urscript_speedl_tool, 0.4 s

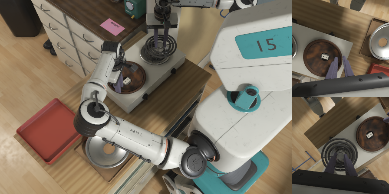R 66 874 810, 0 100 0, -100 0 -4, 29. L -120 928 603, 1 100 3, -28 4 -96, 20. Base. Camera 1043, 0 86 51, 100 0 0

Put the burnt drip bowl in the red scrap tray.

speedl(in_tool([0.000, 0.000, 0.000, 0.00, 0.00, 0.00]), a=5) # right
rq_move(255) # right
speedl(in_tool([0.002, 0.004, 0.058, 0.00, 0.00, 0.00]), a=5) # left
rq_move(215) # left
set_base([0.000, 0.000, 0.000])
